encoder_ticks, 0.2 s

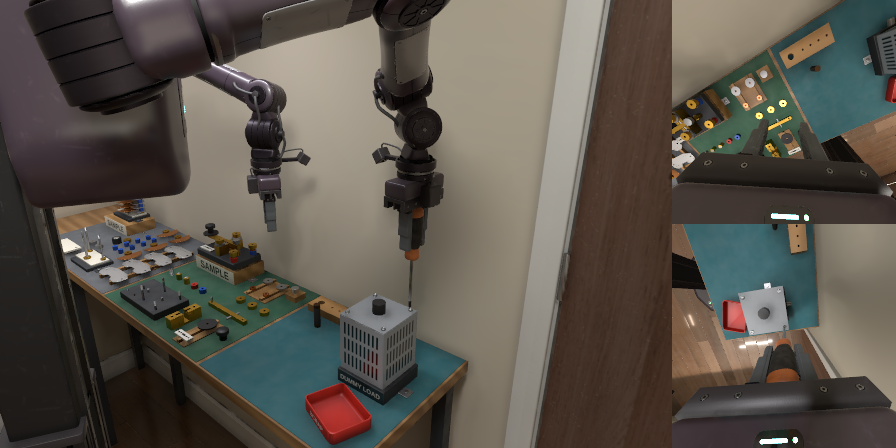R joints 105 1 -125 79 -59 21 55, 511 10 300, 0 0 -100, 91 41 0, 29. L joints 94 84 -120 125 -68 -15 -57, 316 341 247, 0 0 -100, -9 -100 0, 44. Torso joints 944. Base. Camera 116 -721 647, 30 88 -36, 94 -33 -1
3242,2059,631,2943,1381,2287,2670,29,3114,3005,687,3472,1275,1881,1400,44,944,0,0,2048

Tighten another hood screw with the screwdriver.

3272,2044,587,2959,1432,2312,2403,0,3114,3004,686,3471,1276,1881,1400,44,945,0,0,2048
